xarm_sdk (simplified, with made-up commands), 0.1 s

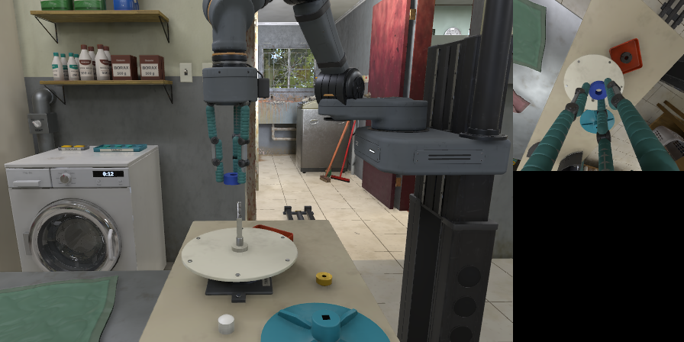R 481 268 191, -1 -1 -100, -27 -96 1, 35. Camera 435 942 350, 0 -98 -22, -100 0 -1
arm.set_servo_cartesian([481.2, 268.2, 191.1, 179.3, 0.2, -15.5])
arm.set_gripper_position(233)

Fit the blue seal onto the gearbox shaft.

arm.set_servo_cartesian([472.0, 303.9, 184.7, 179.7, 0.2, -15.4])
arm.set_gripper_position(214)
